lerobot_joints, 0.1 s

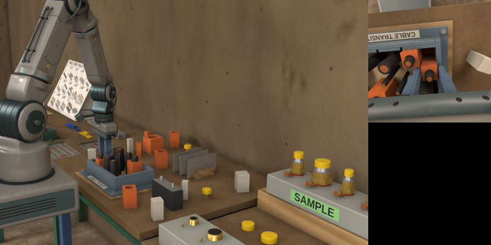R joints -26 27 4 131 -4 22 32, 387 184 73, 0 0 -100, -2 100 0, 34. Torso joints 574. Base. Camera -293 -1347 629, 53 81 -26, 84 -55 1
{"j1.pos": -25.8, "j2.pos": 27.2, "j3.pos": 3.9, "j4.pos": 130.5, "j5.pos": -4.4, "j6.pos": 22.4, "j7.pos": 32.3, "grip.pos": 31, "t1.pos": 574.3, "forward.pos": 0.0, "left.pos": 0.0, "turn_left.pos": 0.0}

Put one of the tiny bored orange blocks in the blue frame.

{"j1.pos": -25.2, "j2.pos": 24.3, "j3.pos": 4.4, "j4.pos": 130.2, "j5.pos": -3.9, "j6.pos": 25.5, "j7.pos": 31.8, "grip.pos": 31, "t1.pos": 574.4, "forward.pos": 0.0, "left.pos": 0.0, "turn_left.pos": 0.0}
